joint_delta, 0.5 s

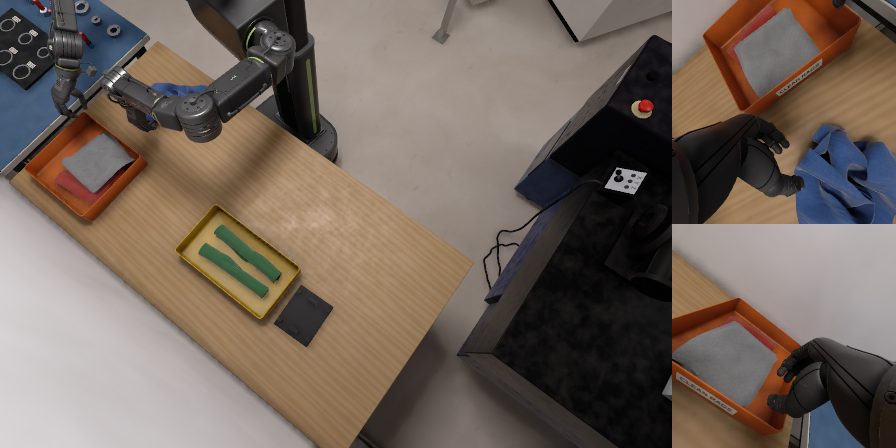R joints 117 47 -122 107 67 -46 68, 582 -167 962, 7 10 -99, 99 12 9, 24, tips 12 21 104, 17 58 105, 3 58 105, -11 58 102, -23 60 91. L joints 105 15 -105 98 101 -76 96, 432 -35 923, -55 -18 -82, -79 -20 58, 40, tips 13 -13 105, 18 -65 105, 3 -66 105, -11 -66 102, -23 -68 92. Torso joints 651. Base. Camera 509 888 2095, -20 -20 -96, -71 70 0

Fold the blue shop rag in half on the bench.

R500500500500501500500501t500500500i500501500m500500500r500500500 L457574489581429643569505t500503500i500497500m500498500r500498500l500498500 B500500500
